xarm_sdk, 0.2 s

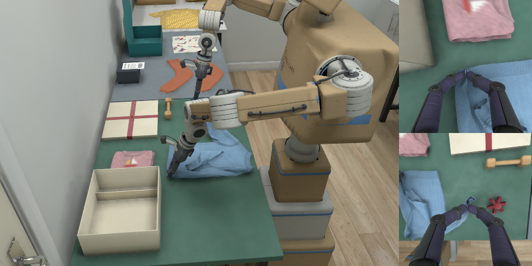R 394 -228 965, 21 6 -98, -5 -100 -8, 0, tips 0 -5 147, 0 11 147. L 492 55 823, 41 -10 -90, -12 -99 6, 2, tips 0 9 146, 0 -9 146. Base. Camera 392 987 1694, -1 -80 -60, -100 2 -1
right.set_servo_cartesian([394.3, -228.3, 965.4, -175.5, -11.6, -3.8])
right.set_gripper_position(0)
right.move_thumb(0.0, -4.8, 147.0)
right.move_index(0.0, 11.4, 146.9)
left.set_servo_cartesian([492.2, 55.0, 823.4, 176.4, -25.0, -5.3])
left.set_gripper_position(11)
left.move_thumb(0.0, 9.4, 145.9)
left.move_index(0.0, -8.8, 146.3)
base.move(0.0, 0.0, 0.0)

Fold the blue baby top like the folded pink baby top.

right.set_servo_cartesian([394.7, -226.3, 965.8, -175.5, -11.6, -3.8])
right.move_thumb(0.0, 4.4, 142.9)
right.move_index(0.0, -0.8, 142.7)
left.set_servo_cartesian([490.5, 54.0, 830.9, 176.5, -25.0, -5.3])
left.set_gripper_position(125)
left.move_thumb(0.0, 18.4, 145.9)
left.move_index(0.0, -17.8, 146.3)
